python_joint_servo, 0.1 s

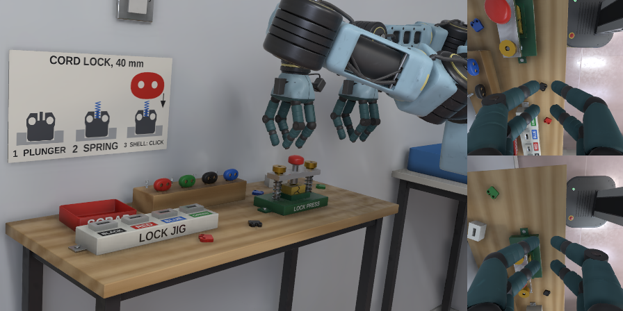R joints 110 13 -95 101 -71 86 87, 368 30 172, 1 0 -100, -100 0 -1, 13, tips 19 -15 131, 19 15 131, -19 15 131, -19 -15 131. L joints 135 72 -122 128 -73 91 -127, 358 261 173, 0 1 -100, -100 0 0, 14, tips 19 15 131, 19 -15 131, -19 -15 131, -19 15 131. Torso joints 643. Base. Camera -415 1127 360, 72 -67 -19, -67 -74 9
right.servo_j([1.914, 0.223, -1.651, 1.764, -1.248, 1.506, 1.516])
right.gripper.move(0.013)
right.move_thumb(0.019, -0.015, 0.131)
right.move_index(0.019, 0.015, 0.131)
right.move_middle(-0.019, 0.015, 0.131)
right.move_ring(-0.019, -0.015, 0.131)
left.servo_j([2.351, 1.254, -2.124, 2.236, -1.272, 1.593, -2.220])
left.gripper.move(0.014)
left.move_thumb(0.019, 0.015, 0.131)
left.move_index(0.019, -0.015, 0.131)
left.move_middle(-0.019, -0.015, 0.131)
left.move_ring(-0.019, 0.015, 0.131)
torso.move(0.643)
base.move(0.000, 0.000, 0.000)

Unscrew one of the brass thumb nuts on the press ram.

right.servo_j([1.913, 0.222, -1.650, 1.759, -1.246, 1.507, 1.512])
right.gripper.move(0.014)
right.move_thumb(0.019, -0.014, 0.131)
left.servo_j([2.351, 1.255, -2.124, 2.236, -1.272, 1.594, -2.221])
left.move_thumb(0.019, 0.016, 0.131)
base.move(0.033, 0.020, 0.029)
